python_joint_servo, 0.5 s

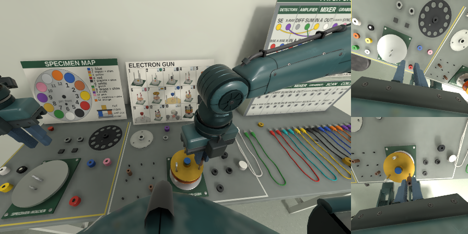R joints 118 34 -103 135 109 -77 85, 277 -93 156, 0 0 -100, 18 -98 0, 13. L joints 107 80 -90 123 -78 103 -127, 343 342 190, 0 0 -100, 16 -99 0, 23. Torso joints 380. Base. Camera 112 -7 464, 73 -6 -68, -9 -100 0
right.servo_j([2.066, 0.593, -1.800, 2.349, 1.911, -1.336, 1.484])
right.gripper.move(0.013)
left.servo_j([1.873, 1.392, -1.565, 2.141, -1.361, 1.799, -2.210])
left.gripper.move(0.023)
torso.move(0.380)
base.move(0.000, 0.000, 0.000)

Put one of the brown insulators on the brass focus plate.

right.servo_j([2.009, 0.576, -1.882, 2.371, 1.792, -1.268, 1.521])
right.gripper.move(0.023)
